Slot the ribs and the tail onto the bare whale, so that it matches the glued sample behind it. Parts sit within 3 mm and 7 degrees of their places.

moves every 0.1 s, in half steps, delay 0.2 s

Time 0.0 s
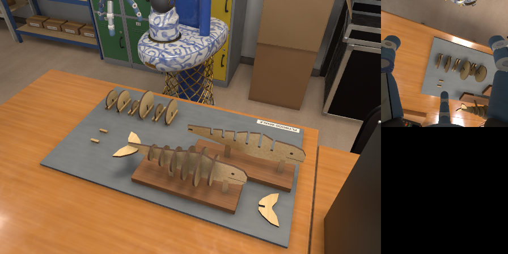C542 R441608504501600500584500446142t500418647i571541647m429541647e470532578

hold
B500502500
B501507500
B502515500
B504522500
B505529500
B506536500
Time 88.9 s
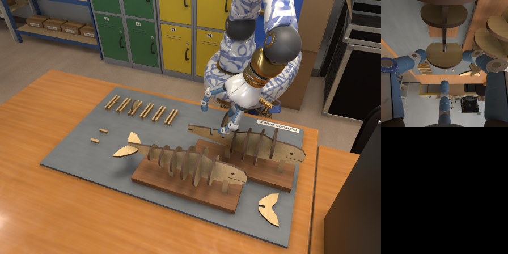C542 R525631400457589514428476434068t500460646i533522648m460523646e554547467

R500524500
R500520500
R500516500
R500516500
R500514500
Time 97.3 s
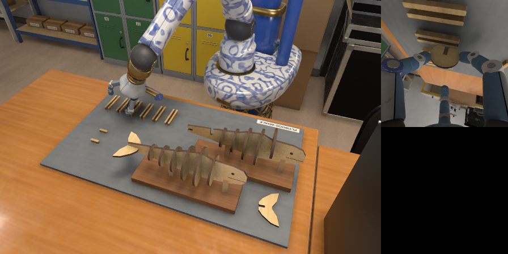C542 R451656454464587535428497431070t500467647i528519649m447531647e523550470

R569446445
R576452440500502500500
R580456438
R582460435
R582464433
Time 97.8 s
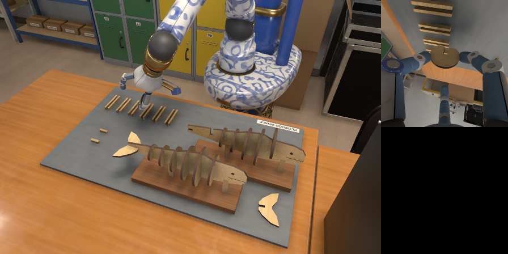C542 R469642440464586535427497431070t500467647i528519649m447531647e533545473

R582468433500500502500
R582470433
R584472433
R584474433
R584478433
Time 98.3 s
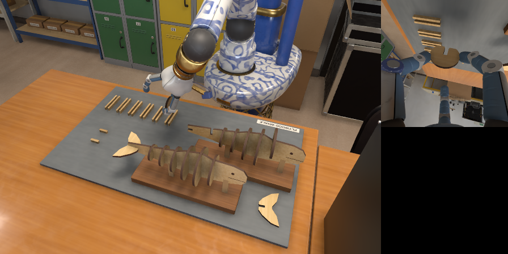C542 R491633423463586535427496431070t500467647i528519649m447531647e542546469

R582482435500502500500
R574490442
R563496449
R550502461
R539508470
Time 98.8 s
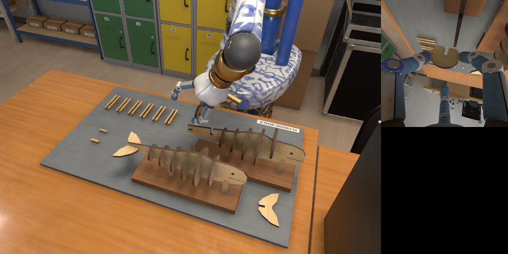C542 R511629407463586535427496432070t500467647i528519649m447531647e548552461

R522512482
R511512491
hold
R500502500
hold
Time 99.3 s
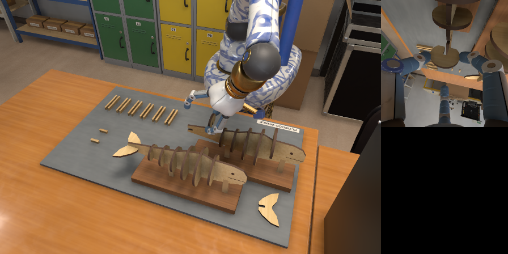C542 R517632402463586535427496432070t500467647i528519649m447531647e550555457

hold
R500506500500498498500
R502514500499494494500
R500526500
R500532500
R500528500
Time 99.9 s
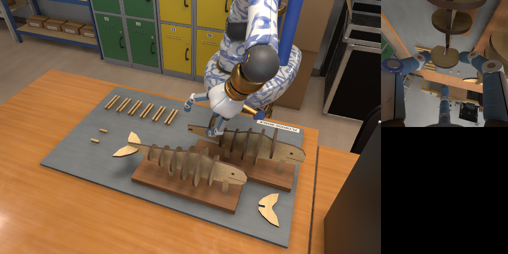C542 R517635402464587534429498430070t500467647i528519649m447531647e549555457

R502518502
R500514502
R500514500
hold
hold
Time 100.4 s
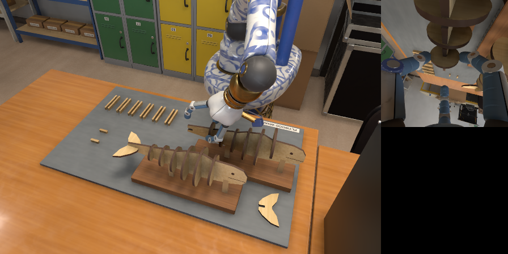C542 R517640402464587534429498430070t500467647i528519649m447531647e549556456

hold
R500508500
R502514500502500502500
R502514500
R500512500
hold
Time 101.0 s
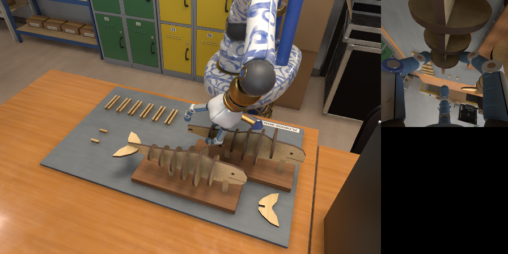C542 R517642402464586535429498430070t500467647i528519649m447531647e550558454

hold
hold
Rt500499500i498497499
R500498500t500499500i499500500
R500490500i501501500m499501500
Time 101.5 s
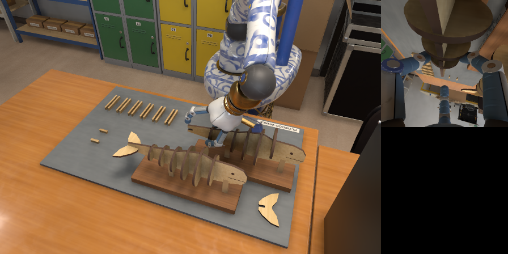C542 R517644402463586535429498430070t500466647i528519649m447531647e550558454

R500480500t500499500i502501500m498501500
R500464500t500498500i503501500
R500452500m499500500
R500448500t500496500i503500499m501499500
R500452500t500494500i506501499m502499500
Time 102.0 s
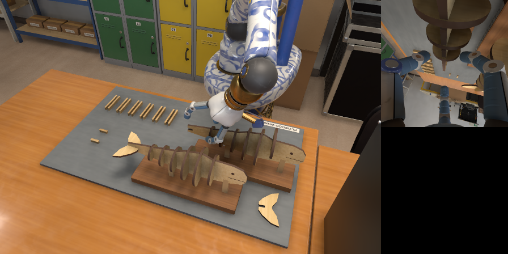C542 R517637402464586535429498430075t500464647i530521649m445532647e550556456

R500464500i506501499m503498500
R500478502i504501499m504498500
R500490500m504498500
Rm504498500
Rm504497500
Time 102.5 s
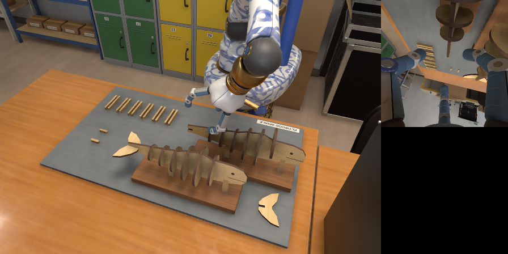C542 R517629402464586535429498430079t500458647i536521647m449529647e550554458

Rm505497500
Rm504497500
Rt500497500i502501500m501499500
Rt500487503i511506502m493504502
Rt500473503i524513502m483510502
Rt500469500i530517500m478513500
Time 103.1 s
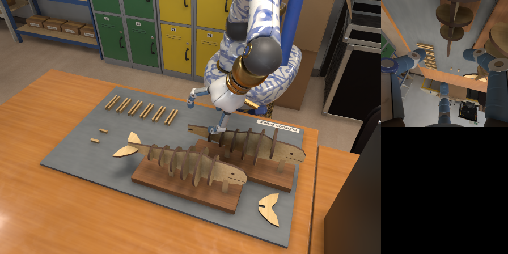C542 R517629402463586535429498430077t500456647i537522647m454526647e550554458

Rt500474497i524514497m482511498
hold
Rt500493498i505503498
hold
Rt500501500
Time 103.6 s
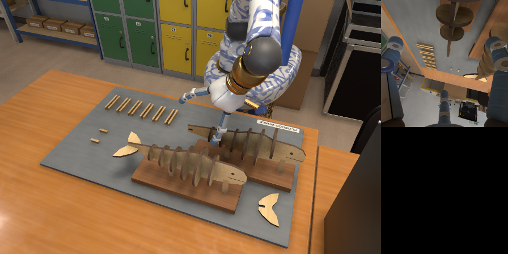C542 R517629402463586535429498430142t500419647i570541647m430541647e550554458

R500496500t500511500i495497500m505497500
R502488498498502498500t500513500i490494500m510494500
R507482489498506498500t500511500i490494500m510494500
R514478480496512496500t500507499i491494499m509495499
R523480468493518493500t500505500i491494500m509495500
